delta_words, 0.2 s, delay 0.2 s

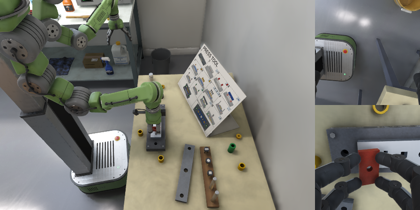R -54 828 542, 0 100 0, 2 0 100, 17, tips 18 -15 145, 18 18 146, -18 17 146, -18 -16 145. L -295 766 1208, 0 100 0, 97 0 24, 126, tips 18 74 147, 18 -74 147, -18 -74 147, -18 74 147. Base. Camera 927, -4 77 64, 100 5 0

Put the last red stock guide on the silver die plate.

R near 1 tipaway 2 close 15t500510496i500483492m500482492r500513495 L right 0 B500500500
